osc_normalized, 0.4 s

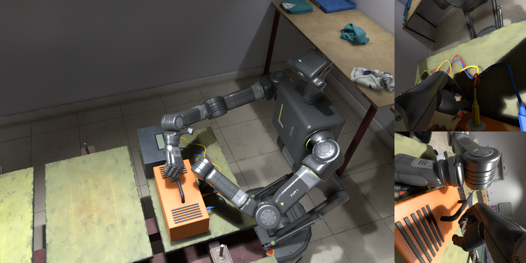R 621 81 170, 50 17 -85, -32 95 0, 16, tips 15 24 124, 15 69 125, 6 43 74, -10 40 66, -21 39 59. L 477 74 23, 36 3 -93, 72 62 30, 2, tips 15 -34 125, 16 -59 126, 7 -44 74, -10 -40 66, -22 -39 60. Base. Camera 712 876 1286, -17 -66 -73, -97 25 1

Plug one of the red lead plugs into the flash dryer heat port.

[0.000, 0.000, 0.000, 0.000, 0.000, 0.000, 0.65, 0.000, 0.000, 0.000, 0.000, 0.000, 0.000, 0.000, 0.000, 0.000, 0.000, 0.000, 0.000, 0.000, 0.000, 0.000, 0.000, 0.000, 0.000, 0.000, 0.000, 0.000, 1.00, 0.013, -0.076, -0.032, 0.016, 0.083, -0.036, 0.000, -0.001, -0.029, 0.000, 0.000, -0.029, 0.006, -0.003, -0.027, 0.000, 0.000, 0.000]
